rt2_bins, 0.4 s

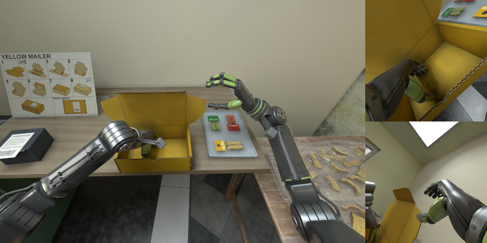R 533 -121 1092, 27 94 -19, 11 16 98, 60, tips 15 9 124, 21 82 126, 4 85 125, -12 84 122, -27 87 109. L 481 96 877, 1 -1 -100, -97 26 -1, 60, tips 14 -8 124, 21 -83 125, 4 -84 125, -13 -84 122, -27 -87 109. Base. Head -3 41. Camera 104 -5 1355, 75 -4 -66, -5 -100 0

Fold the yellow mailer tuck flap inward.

0 150 119 111 124 222 112 95 128 128 128 128 128 128 128 128 128 128 128 128 128 128 128 128 128 128 128 128 128 99 128 128 128 128 128 128 128 128 128 128 128 128 128 128 128 128 128 128 128 128
